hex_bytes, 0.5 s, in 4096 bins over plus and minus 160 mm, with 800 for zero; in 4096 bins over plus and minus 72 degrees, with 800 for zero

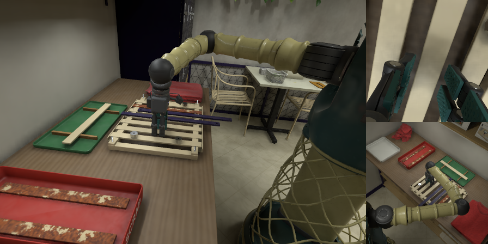R -61 409 664, -1 100 1, -8 1 -100, 42. Base. Camera 457, 4 49 87, 100 -8 0

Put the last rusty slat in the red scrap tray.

7FC7B26AA80080380EA08800800800
